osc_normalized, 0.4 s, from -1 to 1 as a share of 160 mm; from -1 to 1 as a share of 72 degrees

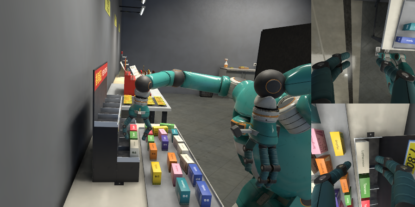R 602 -43 912, 10 1 -100, 100 0 10, 57, tips 0 -38 146, 12 37 147, -12 36 147. L 302 437 992, 0 0 -100, 1 -100 0, 62, tips 0 40 145, 12 -39 146, -12 -39 146. Base. Camera 638 997 1293, -11 -97 -21, -99 10 6

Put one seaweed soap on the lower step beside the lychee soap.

[-0.317, 0.298, -0.024, 0.002, 0.014, 0.000, 0.01, 0.000, 0.000, 0.000, 0.000, 0.000, 0.000, 0.000, 0.000, 0.000, 0.000, 0.000, 0.000, 0.000, 0.000, 0.000, 0.02, 0.000, 0.000, 0.000, 0.000, 0.000, 0.000, 0.000, 0.000, 0.000, 0.000, 0.000, 0.000]
